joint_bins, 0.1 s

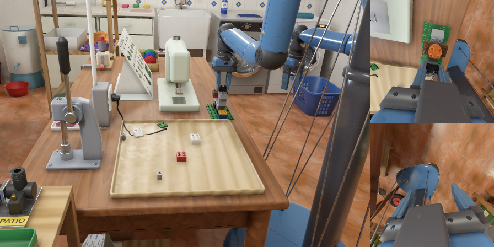R joints 2 -29 121 0 -91 -2, 253 -222 881, 0 0 -100, 0 -100 0, 94. L joints -24 -1 99 0 -98 -14, 403 73 891, 0 0 -100, -61 -79 0, 31. Torso joints 805. Base. Camera -458 1115 1353, 65 -63 -43, -68 -73 4

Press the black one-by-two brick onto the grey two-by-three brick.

128 128 128 128 128 128 255 128 128 128 128 128 128 53 128 128 128 128
